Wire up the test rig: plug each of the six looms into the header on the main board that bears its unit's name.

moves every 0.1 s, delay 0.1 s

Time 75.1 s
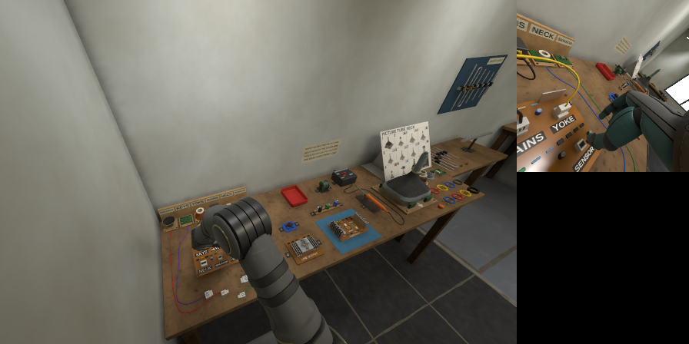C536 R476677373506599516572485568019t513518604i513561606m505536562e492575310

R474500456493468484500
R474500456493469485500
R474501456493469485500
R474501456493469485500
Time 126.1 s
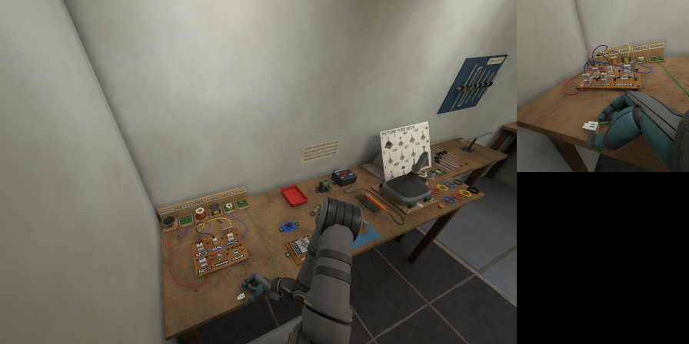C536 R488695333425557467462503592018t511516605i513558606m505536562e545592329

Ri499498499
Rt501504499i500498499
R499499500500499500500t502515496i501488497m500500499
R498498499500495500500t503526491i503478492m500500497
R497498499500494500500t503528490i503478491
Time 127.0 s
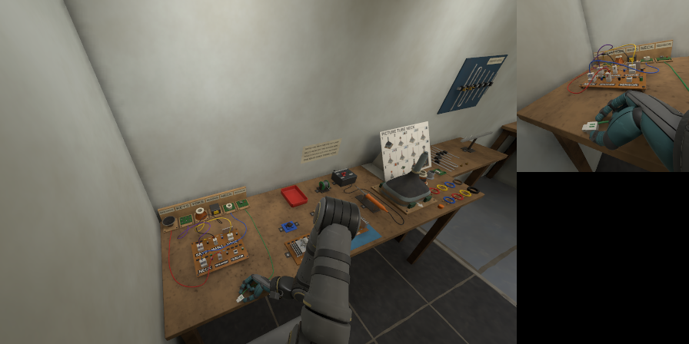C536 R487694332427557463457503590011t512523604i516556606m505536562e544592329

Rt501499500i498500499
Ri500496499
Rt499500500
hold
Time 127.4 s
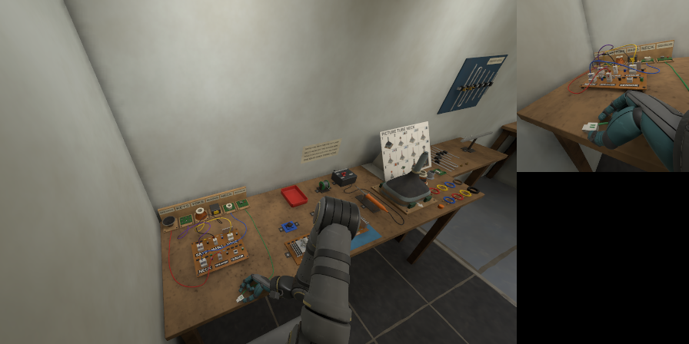C536 R487694332427558463456503590013t513522604i513558605m505536562e543591329

hold
R499499500503495495500
R498498500507491490500
R496498499510486485500
R495498498510486484500
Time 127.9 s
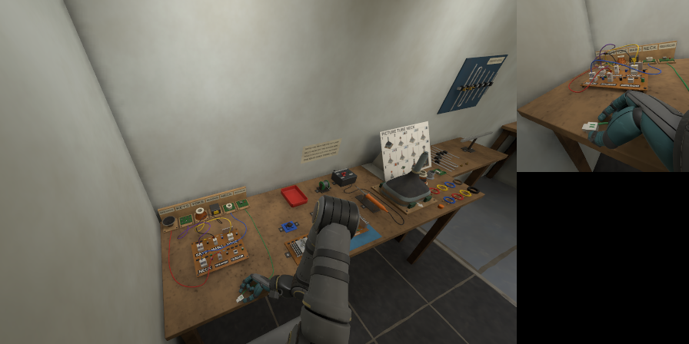C536 R487694332431561462453503588013t513522605i513557605m505536562e542590328

R496499498507489488500
R497500498504494493500
hold
R499500499
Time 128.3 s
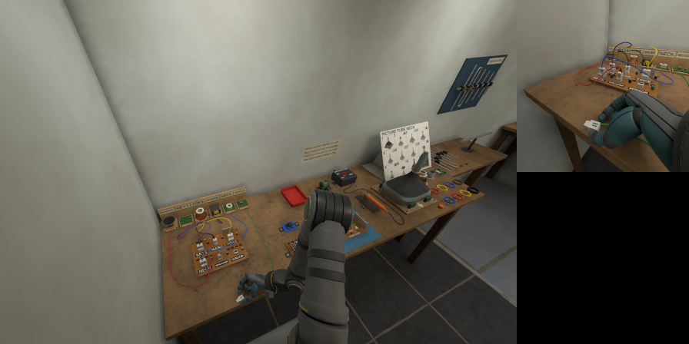C536 R486694331446574460443502582013t513522605i513557605m505536562e536584327

hold
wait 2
Rt500505500i500496500
hold
Rt500505500i500496500
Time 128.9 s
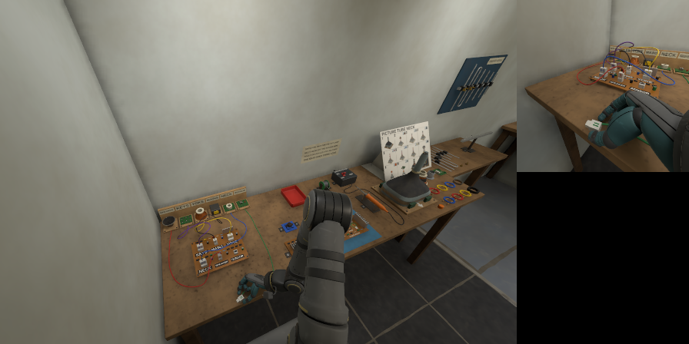C536 R486694331446574460442502582012t513522605i513556605m505536562e536583327

Rt500505500i500495500
Rt500505500
Rt500501500i501495500
Rt500505499i501495499
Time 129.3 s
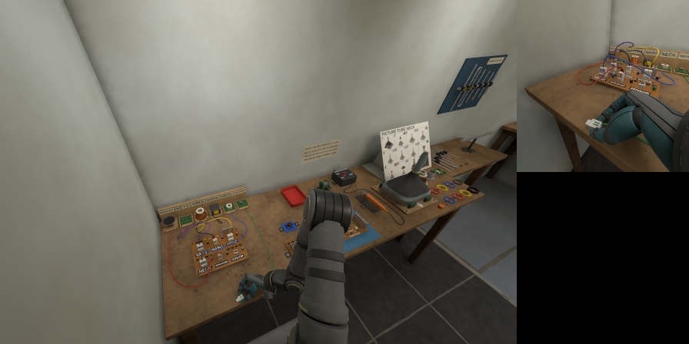C536 R486694331446574460442502582005t513527605i513552606m505536562e536583327

Rt501510497i502490497m500500498
Rt501515495i502487495m500500497
hold
R500495500501499500500m500500497
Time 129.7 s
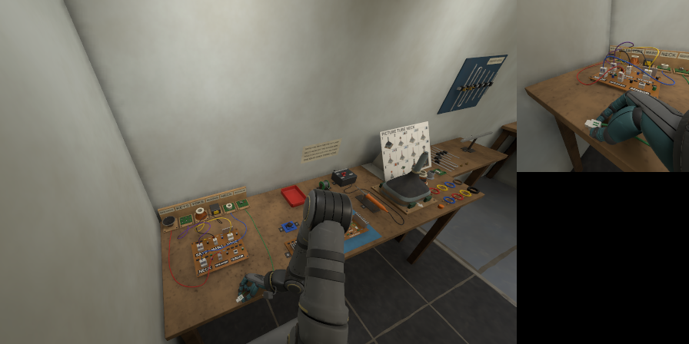C536 R486694331446574460442502582003t513528605i514551606m505536561e536583327

R500488500502499499500m500500497
R500480500506496498500
R500475500511493497500
R501474500516489496500m500500497
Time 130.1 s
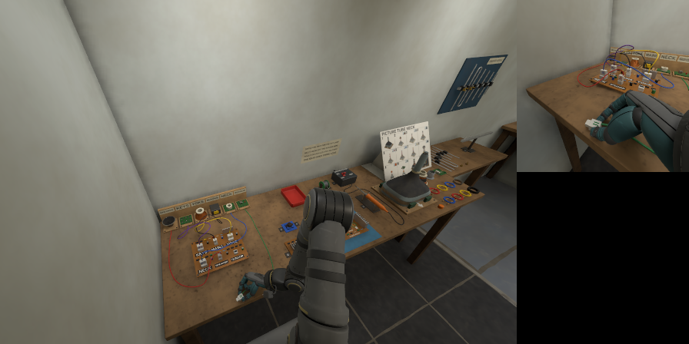C536 R486692331447575461441501581003t513528605i513551605m505537558e535580325

R501473499519487495500
R502474500520486495500
R503474501520487494500m500500498
R504475503520487495500
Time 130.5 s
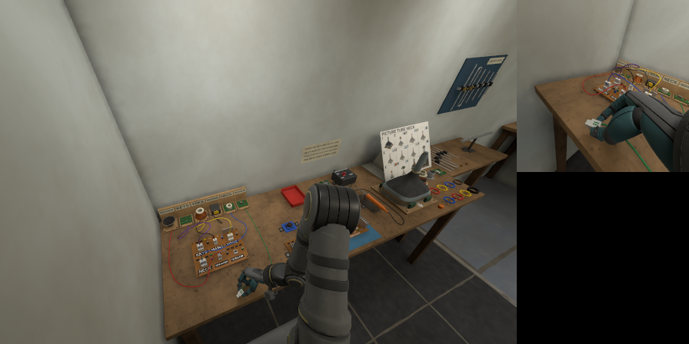C536 R486684331456584470431490572003t513528605i513551605m506537555e533571317

R503476506520487495500
R500478510520486495500m500501499
R497482514521486494500
R495485517521486494500
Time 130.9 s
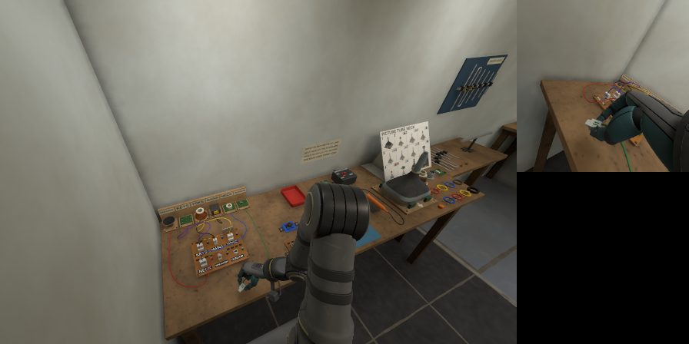C536 R488676333465592484421480558003t513528605i513551605m506537554e531564309

R493489519521487494500
R492492521520487495500
R491494521520487495500
R490496521520486495500
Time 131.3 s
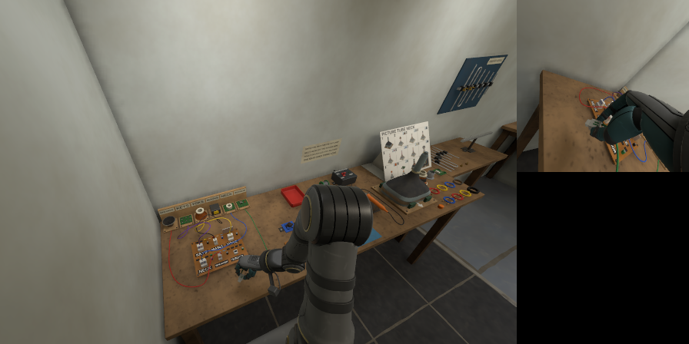C536 R486672339472596501412474540003t513528605i513551605m506538553e528561305

R490496522521486494500
R490497522521487494500
R490497522521487495500
R491497521520487495500
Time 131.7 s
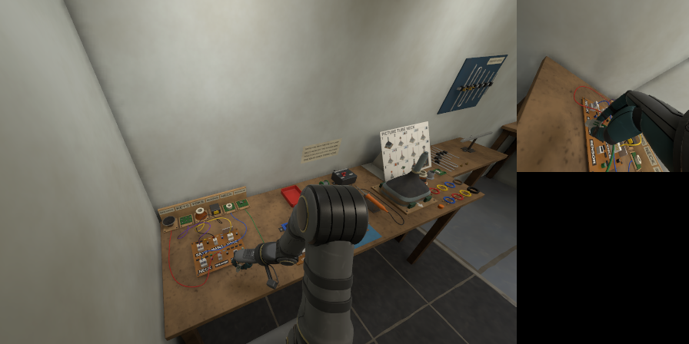C536 R483671347477596518406473520003t513529605i513551605m506538553e527561305

R491497521520487495500
R491498521520487494500
R492499522521487494500
R492501522521487494500
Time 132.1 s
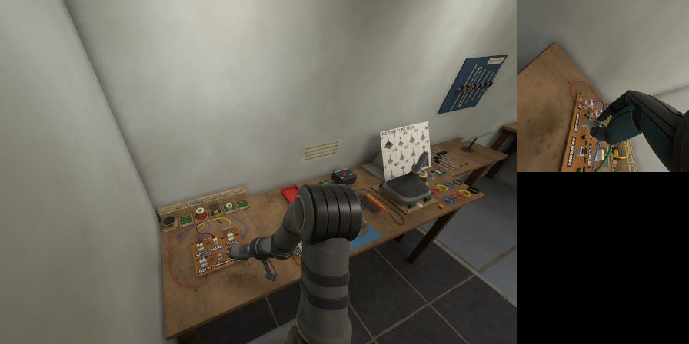C536 R480670354478591536403477500003t513529605i513551605m506538553e526562307

R493502522521486494500
R495505522521486494500
R497508522520486495500
R499512521520487495500
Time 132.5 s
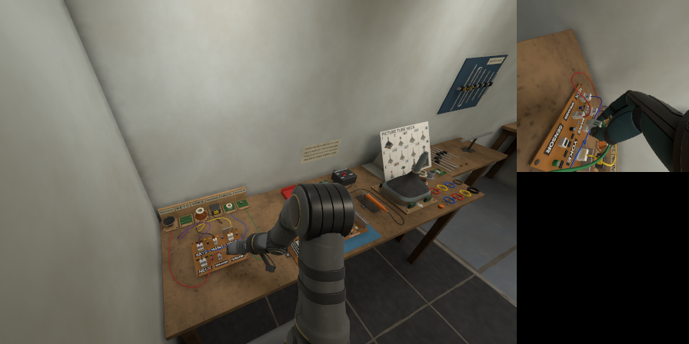C536 R478670361478582553403485481003t513529605i513551605m506538553e525565310

R500516518520487495500
R501522515518489495500
R502529512e504525525
R502528509506496498500
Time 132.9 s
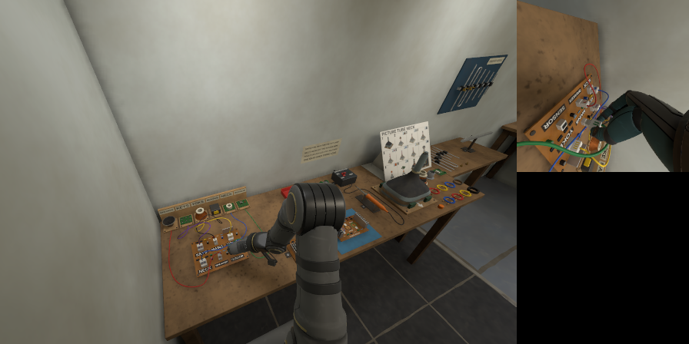C536 R477675368473570566406497465003t513529605i513551605m506538553e525570316

R501520505
R500510502
R500503501
hold
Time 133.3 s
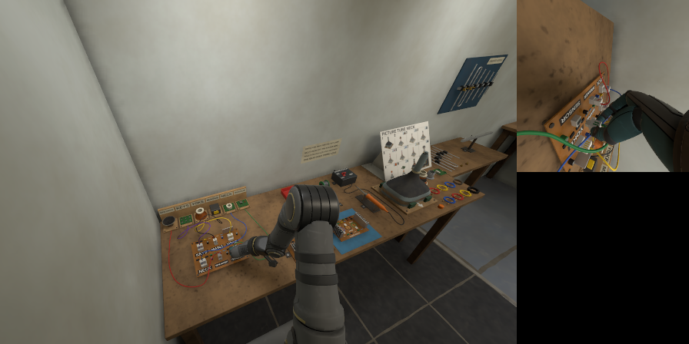C536 R478682370472567568408500462003t513529605i513551605m506538553e526576322

hold
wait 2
R500505502500501501500
R499510504500502502500
R499512505
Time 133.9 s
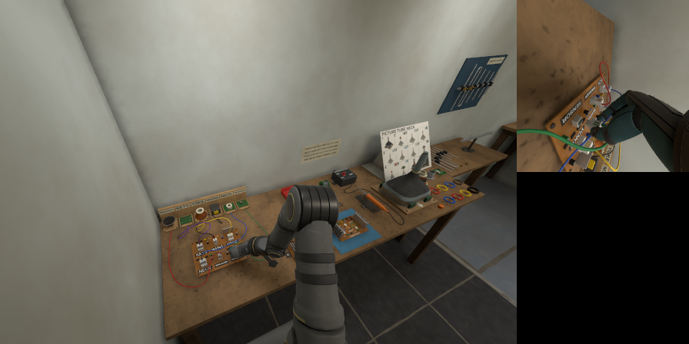C536 R478682370472567568407500462003t513529605i513551605m506538553e526576322

R500509503500501502500
R500505502
R500503500499500500500
R500501501493500497500
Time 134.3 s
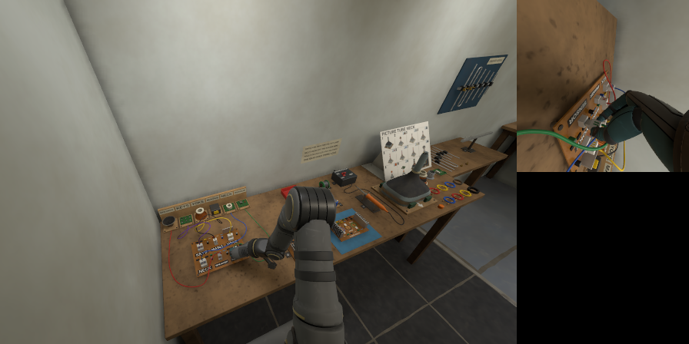C536 R477685371472567569407498463003t513529605i513551605m506538553e526579325

R499499501487500494500
R499498502481500492500
R499498502479500491500
R499498503478500491500
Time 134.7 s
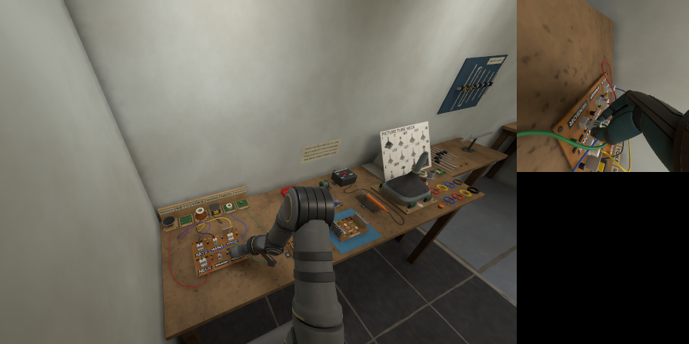C536 R477686371475575561407498463003t512529604i513551605m506538553e524578324

R499498503478500491500
R500498503477500491500
R500498503477501490500
R499498503477501490500
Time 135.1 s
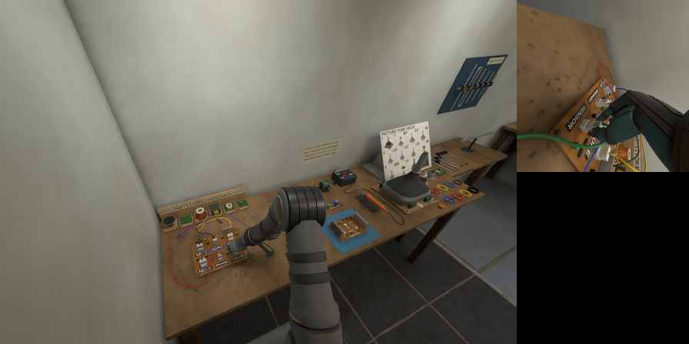C536 R477686371482589542407498463003t512529604i513551605m506538553e519577323

R499499502478501490500
R500500502484500493500
R501502500
R501502500
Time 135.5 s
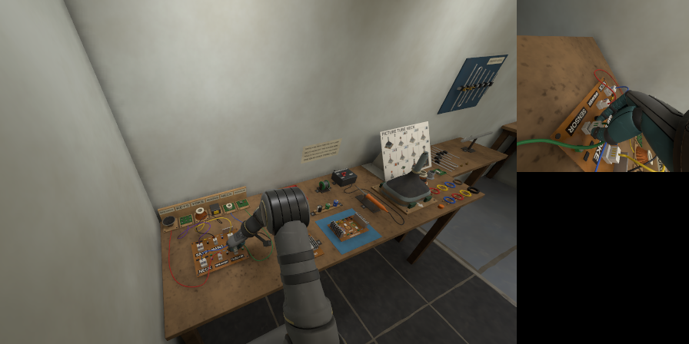C536 R477685371492598519407499464003t511529604i513551605m506538553e513580324

hold
hold
R501503499505503502500t503516495i502484495
R501505497509504504500t504525489i504475488m500500501
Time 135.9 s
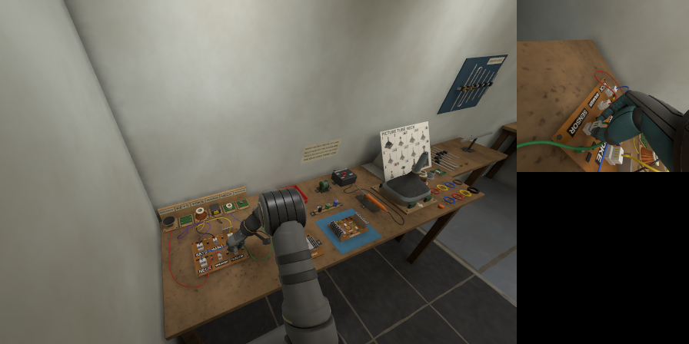C536 R477686371493598516407500464003t511529604i513551605m506538553e512581325

R501505499505504502500t505531485i506470484
R500505501496503499500t506531484i507469483m499500500
R499504505488501495500i506469483m500500499
R499505505485501494500
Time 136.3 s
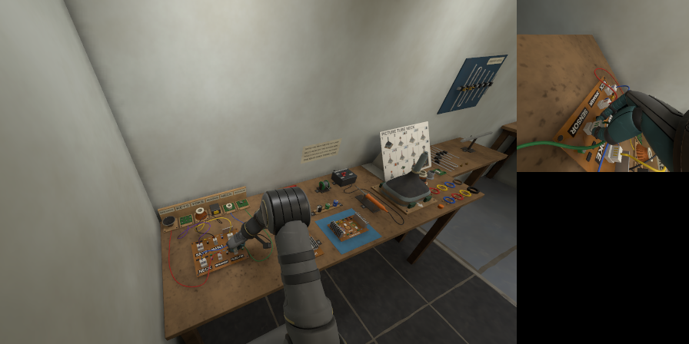C536 R477686371492597521406499467002t510530604i513551605m505538554e513580324

R500505503493500497500
R502507500503500501500
R502507497512500505500
R503507496515500506500
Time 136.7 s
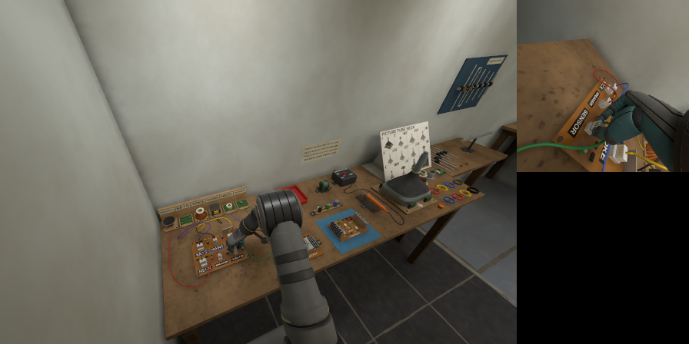C536 R477687372496599512405500468001t511530604i513551605m506538553e511583326

R502506498507501503500
R500505502497500498500
R499505505488500495500
R499506505485500494500
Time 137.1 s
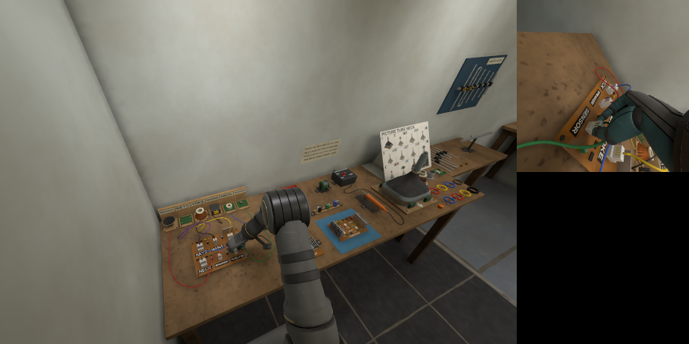C536 R477688372491597521405499468001t510530604i513551605m506538553e513581325

R500506503493500497500
R501507500502500500500
R501507499507500502500
hold
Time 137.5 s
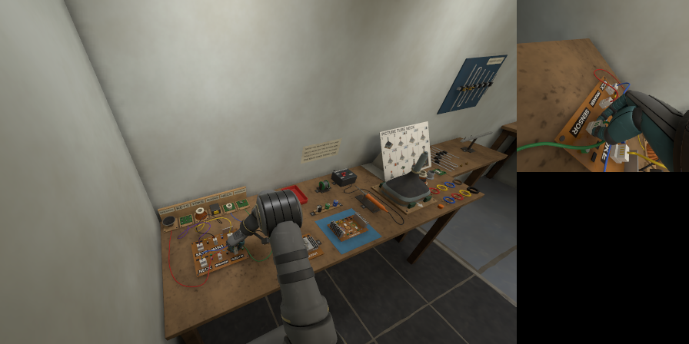C536 R477688372495599512405499467002t511530604i513551605m506538553e510583326

hold
hold
R500506501
hold
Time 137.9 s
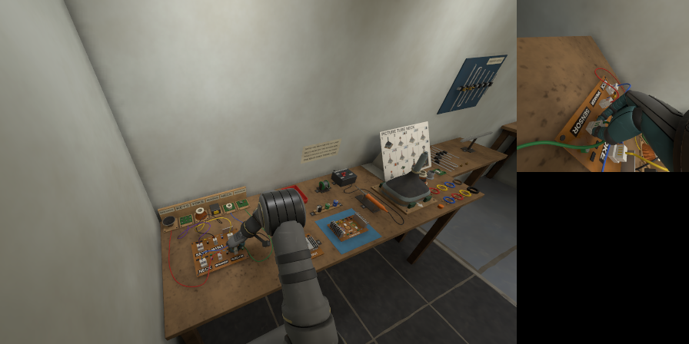C536 R477688372493598517405499467002t511530604i513551605m506538553e512582326

hold
R500502501
R500499500
R500498500
R500498500
R500498500
Re504498500
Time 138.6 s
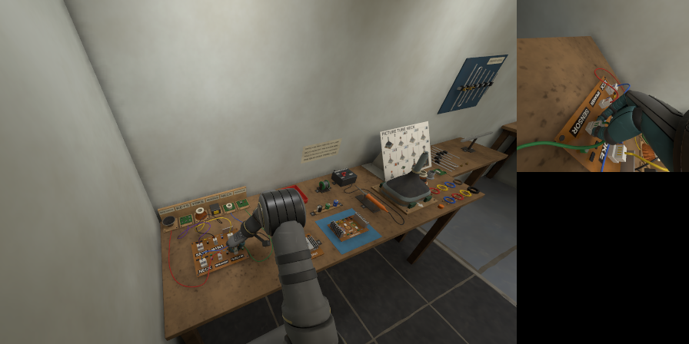C536 R477687371494598516405499467002t511530604i513551605m506538553e512581325

hold
hold
hold
hold
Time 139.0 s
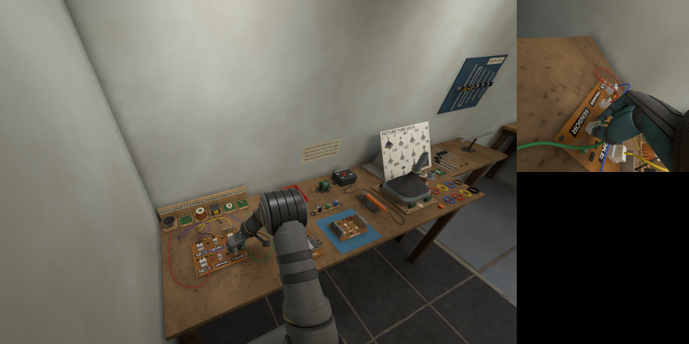C536 R477687371494598517405500468002t511530604i513551605m506538553e513581325

R500499500t505528486i506472485m500500501
R500500500t503515494i503484493m500499504
Rt502498499i500500499m500499508
Rt502492500i500506500m500500506
R501501500t502492500i500507500m500500503
R501499499t502493500i500506500m500500502
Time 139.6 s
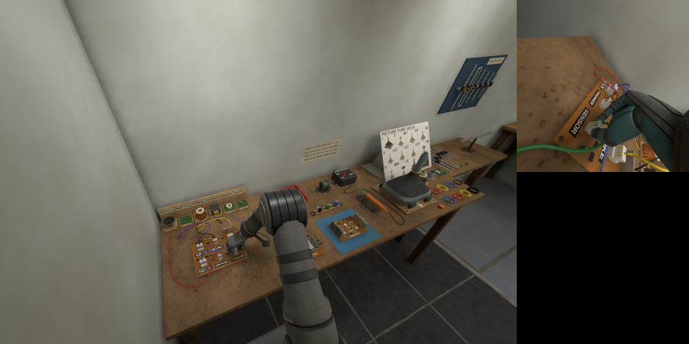C536 R477687371494598517405499468005t512527604i513553605m506536559e513581325

R503490492500500501500t500497500i499502500
R502478484500500503500
R492467475500500508500i500499500m500500502
R478464469500499514500
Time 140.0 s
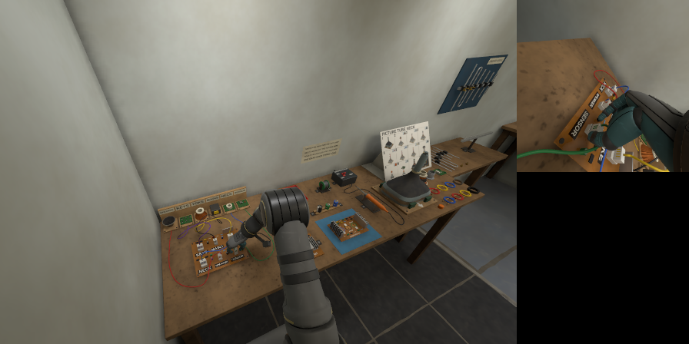C536 R478685369493598517405499468014t513521604i512558605m506536561e513579323

R460471467499498518500t500501500
R448482469499498520500
R440493473499498521500
R438502479499499520500
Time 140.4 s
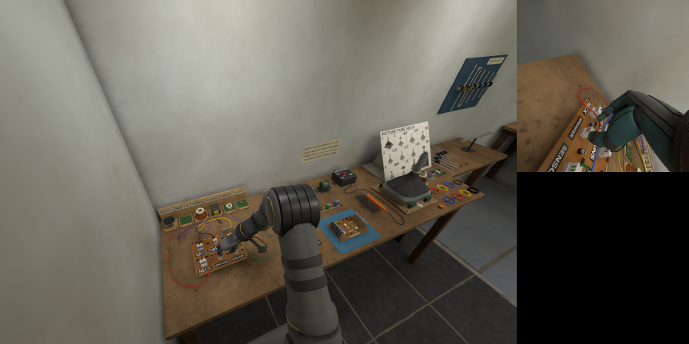C536 R467675360477596517407483466013t513521604i513557605m506536562e515572318

R447510492499499517500
R459515504500499513500
R476513509
R488508507
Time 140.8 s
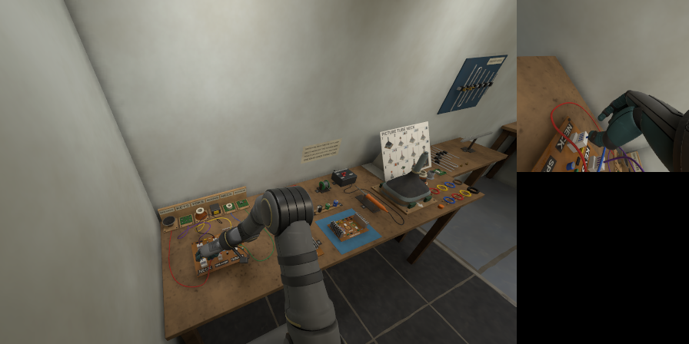C536 R449677356459590515413466465012t513522604i513557605m506536562e513578323

hold
hold
hold
R501500501
hold
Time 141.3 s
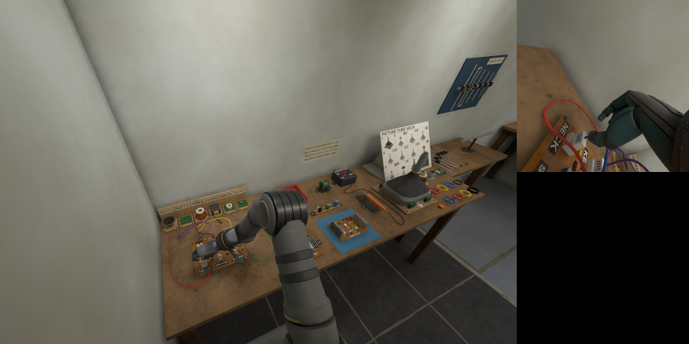C536 R446679357456588516414463465012t513522604i513557605m506536562e512582325

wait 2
R499504504499500501500
R497508507
R497510507
R498508505
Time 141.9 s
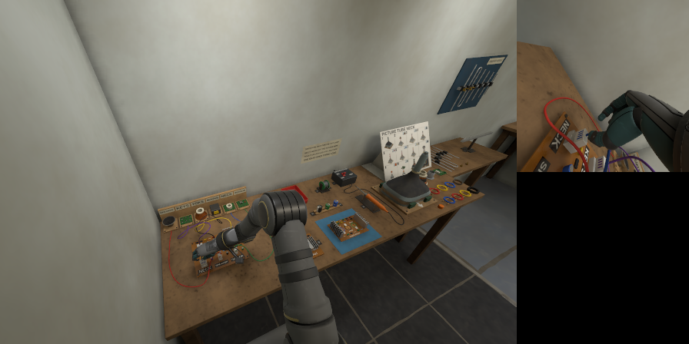C536 R445681359455588515414462465012t513522604i513557605m506536562e512583326

R499507502
R500506501
R500506500t500499501
R500506500
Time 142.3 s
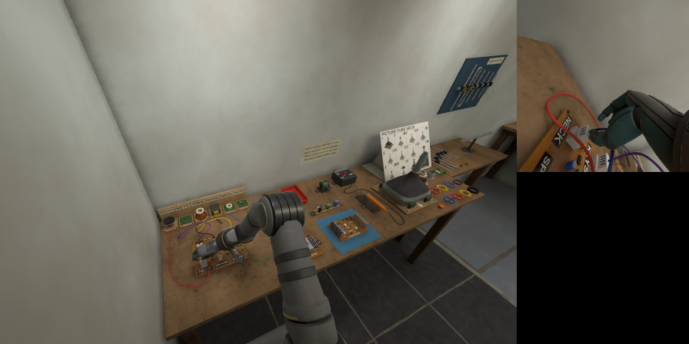C536 R445682360455588515414462465010t512524603i513557605m506536562e511586328

hold
R499505500t503495502
hold
Rt504492502
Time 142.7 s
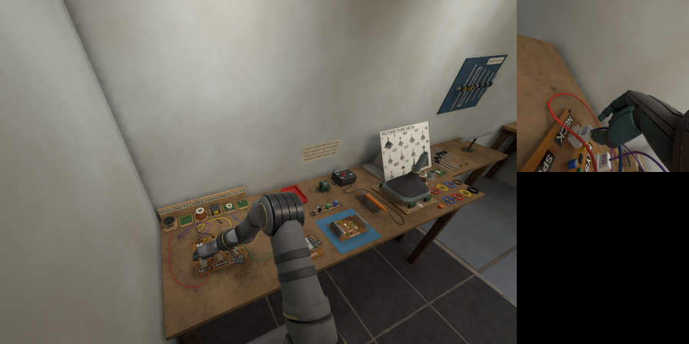C536 R445683360455588515414462465008t510527603i513557605m506536562e511586328

hold
Rt505490502
hold
Rt506489502
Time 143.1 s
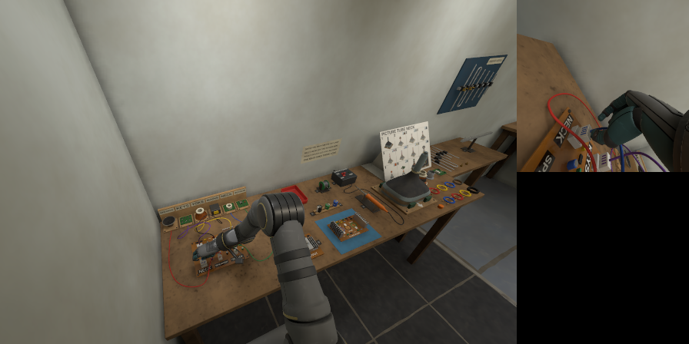C536 R445683360455588515414462465008t511526604i513557605m506536562e511586328

Rt506488502
Rt507488502
R500502500t507487502
R500497500
R502490496t507487502
